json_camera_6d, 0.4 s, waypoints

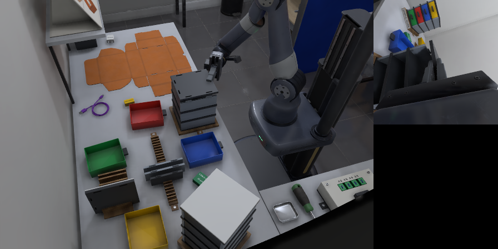R 88 -170 1182, -31 72 -63, 0 -66 -75, 9. Base. Camera 969, -1 -66 -76
{"arm": {"position": [0.088, -0.170, 1.182], "rotation": [0.951, 0.234, -0.202, 0.001, -0.657, -0.754], "gripper": 0.009}, "base": [0.000, 0.000, 0.000]}

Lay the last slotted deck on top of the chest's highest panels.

{"arm": {"position": [0.088, -0.168, 1.184], "rotation": [0.952, 0.233, -0.200, 0.002, -0.657, -0.754], "gripper": 0.000}, "base": [0.000, 0.000, 0.000]}
